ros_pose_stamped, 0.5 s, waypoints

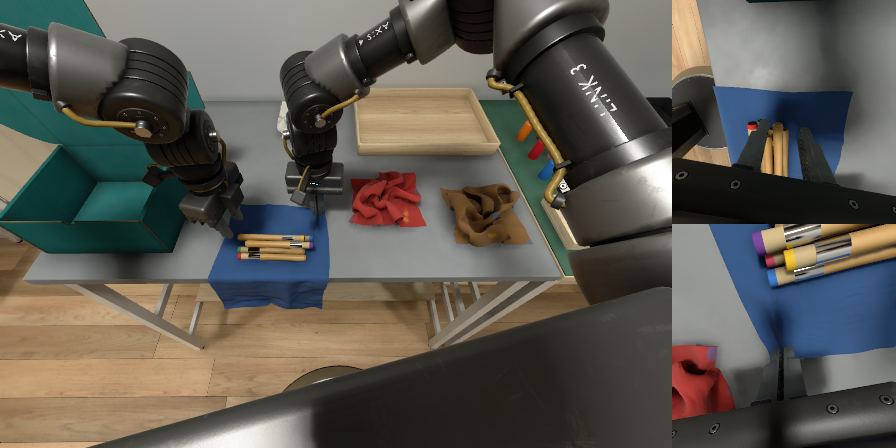R 512 -72 14, 0 0 -100, 27 96 0, 3. L 479 107 60, 2 -1 -100, 87 -48 2, 34. Base. Head -14 55. Camera 120 -17 514, 56 -14 -82, -24 -97 0
right_pose: {position: {x: 0.5118, y: -0.0723, z: 0.0136}, orientation: {x: -0.136, y: -0.991, z: -0.001, w: 0.001}}
right_gripper: {position: 0.0026}
left_pose: {position: {x: 0.4787, y: 0.1066, z: 0.0604}, orientation: {x: 0.861, y: 0.508, z: 0.006, w: 0.010}}
left_gripper: {position: 0.0340}
base: {forward: 0.0000, left: 0.0000, turn_left: 0.000}
head: {pan: -0.243, tilt: 0.961}

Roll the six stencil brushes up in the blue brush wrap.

right_pose: {position: {x: 0.5118, y: -0.0723, z: 0.0114}, orientation: {x: -0.136, y: -0.991, z: -0.002, w: 0.001}}
right_gripper: {position: 0.0051}
left_pose: {position: {x: 0.4904, y: 0.1038, z: 0.0625}, orientation: {x: 0.941, y: 0.338, z: 0.026, w: 0.019}}
